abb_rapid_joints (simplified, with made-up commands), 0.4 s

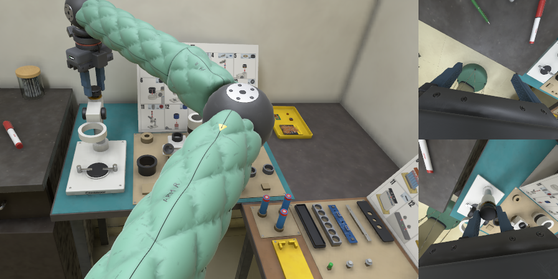R joints 99 24 -91 76 97 -94 -10, 922 -56 218, 0 0 -100, 88 -48 1, 35. L joints 90 53 -71 117 -82 107 -85, 671 238 255, 0 0 -100, 50 -87 0, 110. Torso joints 563. Camera 117 -381 680, 81 0 -59, 7 -99 10
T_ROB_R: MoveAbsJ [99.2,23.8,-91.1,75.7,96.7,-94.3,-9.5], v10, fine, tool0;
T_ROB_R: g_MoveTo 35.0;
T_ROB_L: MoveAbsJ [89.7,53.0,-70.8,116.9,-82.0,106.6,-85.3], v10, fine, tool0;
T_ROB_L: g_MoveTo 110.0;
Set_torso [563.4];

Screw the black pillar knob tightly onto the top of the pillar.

T_ROB_R: MoveAbsJ [100.0,23.7,-92.4,75.6,97.9,-93.7,39.4], v20, fine, tool0;
T_ROB_R: g_MoveTo 27.2;
